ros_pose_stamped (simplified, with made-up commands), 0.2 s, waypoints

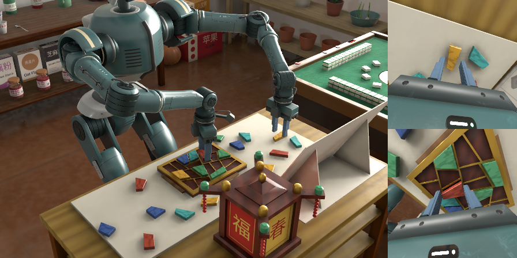R 414 -19 54, 0 0 -100, 86 -50 0, 52. L 522 278 44, 0 0 -100, 100 -9 0, 36. Base. Camera 1298 -1035 991, -57 62 -53, 74 67 -1
right_pose: {position: {x: 0.4142, y: -0.0193, z: 0.0542}, orientation: {x: 0.867, y: 0.498, z: -0.001, w: 0.000}}
right_gripper: {position: 0.0523}
left_pose: {position: {x: 0.5221, y: 0.2781, z: 0.0437}, orientation: {x: -0.739, y: -0.674, z: -0.001, w: 0.001}}
left_gripper: {position: 0.0356}
base: {forward: 0.0000, left: 0.0000, turn_left: 0.000}

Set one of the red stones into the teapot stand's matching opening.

right_pose: {position: {x: 0.4140, y: -0.0192, z: 0.0439}, orientation: {x: 0.867, y: 0.498, z: -0.001, w: 0.001}}
right_gripper: {position: 0.0482}
left_pose: {position: {x: 0.5213, y: 0.2781, z: 0.0327}, orientation: {x: -0.739, y: -0.673, z: 0.000, w: 0.001}}
base: {forward: 0.0000, left: -0.0003, turn_left: 0.000}
